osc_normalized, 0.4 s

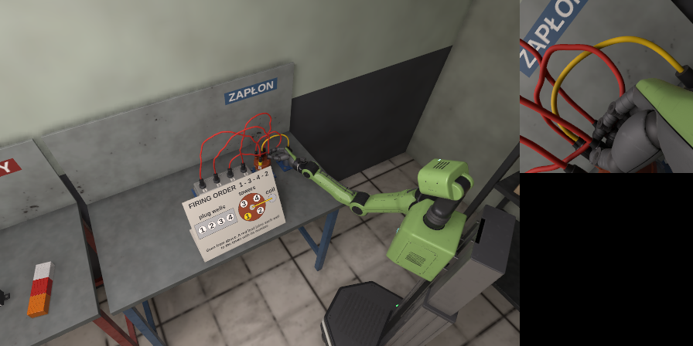R 809 -181 154, 82 56 -9, 56 -83 2, 10, tips 19 34 124, 26 59 126, 6 60 125, -10 40 61. Base. Camera 176 824 1348, 38 -55 -75, -83 -56 -1

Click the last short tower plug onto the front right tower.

[0.003, -0.001, 0.055, -0.002, -0.009, 0.002, 0.37, -0.011, -0.058, 0.003, -0.008, 0.068, -0.001, 0.000, 0.064, 0.002, 0.000, 0.001, 0.015, 0.000, 0.000, 0.000]
